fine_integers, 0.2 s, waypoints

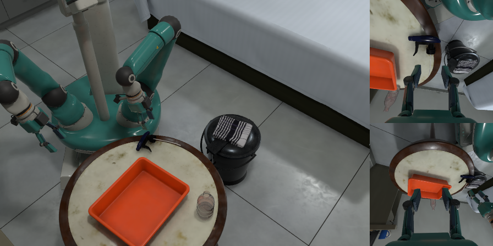R 458 -75 726, 16 44 -88, -94 34 0, 50. L 284 228 610, 10 27 -96, -91 42 2, 48. Camera 1219 311 1682, -65 4 -76, 7 100 0
45815,-7499,72646,-15594,22233,3822,4967,28370,22768,60973,-15506,24456,2577,4772

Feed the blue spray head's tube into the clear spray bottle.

45844,-7522,72626,-15526,22357,3825,4968,28295,22763,59294,-15415,24547,2550,4769
